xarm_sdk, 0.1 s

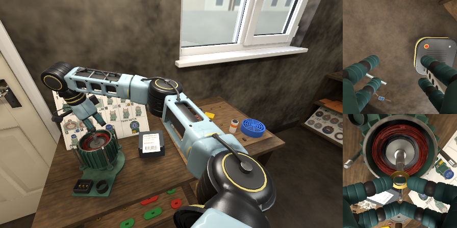R 555 -335 207, -7 -20 -98, 95 -31 -1, 14, tips 19 -15 109, 19 15 109, -19 6 108, -19 -6 108. L 303 400 241, 0 0 -100, 0 -100 0, 56, tips 19 36 131, 19 -36 131, -19 -37 131, -19 36 131. Base. Head -62 34. Camera 95 -77 578, 39 -73 -57, -88 -47 0
right.set_servo_cartesian([555.3, -334.6, 206.7, -179.6, 12.3, 72.0])
right.set_gripper_position(107)
right.move_thumb(18.7, -14.9, 109.1)
right.move_index(18.6, 15.4, 108.7)
right.move_middle(-18.6, 6.3, 108.0)
right.move_ring(-18.6, -6.3, 108.1)
left.set_servo_cartesian([303.3, 400.5, 241.0, 179.8, -0.2, 0.1])
left.set_gripper_position(428)
left.move_thumb(18.8, 36.0, 131.0)
left.move_index(18.6, -36.4, 130.9)
left.move_middle(-18.6, -36.5, 130.9)
left.move_ring(-18.6, 36.3, 131.0)
base.move(0.0, 0.0, 0.0)
head.move(-61.7, 34.5)

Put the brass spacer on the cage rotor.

right.set_servo_cartesian([558.5, -332.7, 206.3, -180.0, 12.0, 71.8])
right.set_gripper_position(0)
right.move_thumb(18.7, -12.6, 106.9)
right.move_index(18.6, 11.3, 106.2)
right.move_middle(-18.6, 3.8, 106.7)
right.move_ring(-18.6, -3.8, 106.9)
left.set_servo_cartesian([303.2, 400.3, 241.1, 179.8, -0.2, 0.1])
left.set_gripper_position(427)
left.move_thumb(18.8, 36.2, 131.0)
left.move_index(18.6, -36.6, 130.9)
left.move_middle(-18.6, -36.7, 130.9)
left.move_ring(-18.6, 36.1, 131.0)
base.move(0.0, -0.1, 0.0)
